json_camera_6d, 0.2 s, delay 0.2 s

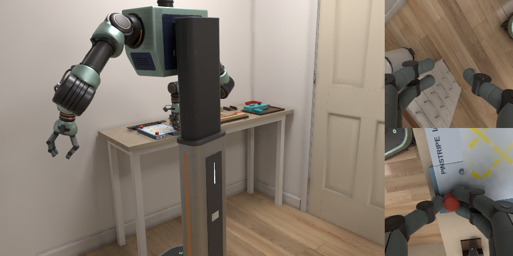R -86 -3 1980, 4 97 25, -49 -20 85, 11, tips 0 -14 145, 12 13 146, -12 15 146. L -521 102 1354, -26 92 30, 97 25 5, 35, tips 0 27 146, 12 -26 147, -12 -25 146. Base. Camera 539, -3 -97 -26
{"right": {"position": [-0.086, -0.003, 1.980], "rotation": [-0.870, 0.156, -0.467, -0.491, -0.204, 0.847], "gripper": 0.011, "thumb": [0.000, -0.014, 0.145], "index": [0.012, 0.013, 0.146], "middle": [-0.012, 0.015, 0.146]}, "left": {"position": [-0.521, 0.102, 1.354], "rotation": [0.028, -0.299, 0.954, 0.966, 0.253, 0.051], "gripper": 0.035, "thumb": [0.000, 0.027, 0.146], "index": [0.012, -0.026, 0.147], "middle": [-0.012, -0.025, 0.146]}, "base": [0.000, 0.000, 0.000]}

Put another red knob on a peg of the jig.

{"right": {"position": [-0.086, -0.003, 1.980], "rotation": [-0.870, 0.155, -0.467, -0.491, -0.204, 0.847], "gripper": 0.011, "thumb": [0.000, -0.015, 0.145], "index": [0.012, 0.015, 0.146], "middle": [-0.012, 0.016, 0.146]}, "left": {"position": [-0.521, 0.102, 1.354], "rotation": [0.028, -0.300, 0.954, 0.966, 0.252, 0.051], "gripper": 0.035, "thumb": [0.000, 0.027, 0.146], "index": [0.012, -0.025, 0.147], "middle": [-0.012, -0.025, 0.146]}, "base": [0.000, 0.000, 0.000]}
